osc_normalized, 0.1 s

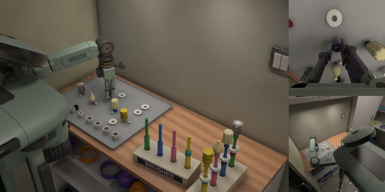R 680 201 48, 0 0 -100, -44 -90 0, 21. Base. Camera -240 -874 993, 60 56 -57, 67 -74 -2

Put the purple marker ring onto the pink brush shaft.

[-0.015, -0.063, 0.125, 0.000, -0.002, -0.015, 0.73, 0.000, 0.000, 0.000]
